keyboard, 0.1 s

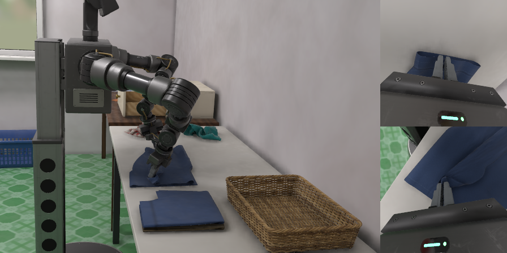R -115 631 1668, -31 91 29, 45 -13 88, 4. L -130 635 2102, 29 95 9, 91 -31 27, 6. Base. Camera 666, 1 24 97, 100 -6 0

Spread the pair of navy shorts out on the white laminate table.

R> s1 z15 L> a1 r1 z14
